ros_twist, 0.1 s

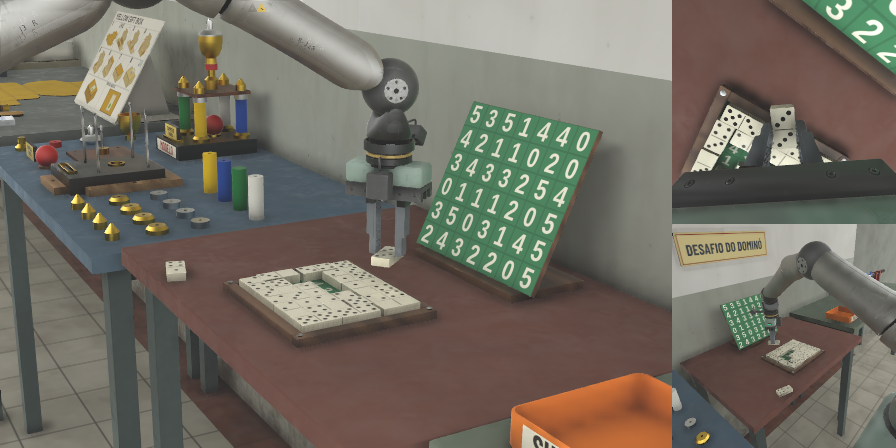R 689 -155 61, 0 0 -100, 61 -80 0, 27. Base. Camera -4 -1277 475, 46 84 -28, 88 -48 0

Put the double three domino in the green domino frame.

twist: {linear: {x: -0.194, y: -0.005, z: -0.008}, angular: {x: -0.01, y: -0.05, z: 1.84}}
gripper: {position: 0.000}
cmd_vel: {linear: {x: 0.000, y: 0.000}, angular: {z: 0.00}}
